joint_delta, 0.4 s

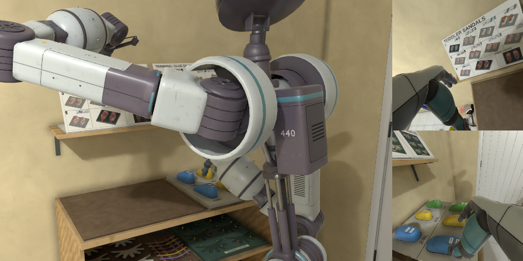R joints 4 12 -4 132 -41 -109 108, 477 -395 146, 54 -22 -81, -34 -94 3, 44, tips 22 13 153, 21 101 154, 9 54 92. L joints 118 41 -89 113 73 -86 73, 649 67 520, 0 0 -100, -100 0 0, 119, tips 22 14 152, 30 -130 154, 6 -130 154. Torso joints 558. Camera -486 877 688, 63 -75 -22, -77 -64 0

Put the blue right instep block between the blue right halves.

R481496491523486491501501t500500500i500499500m500500500 L501500501500500499500500
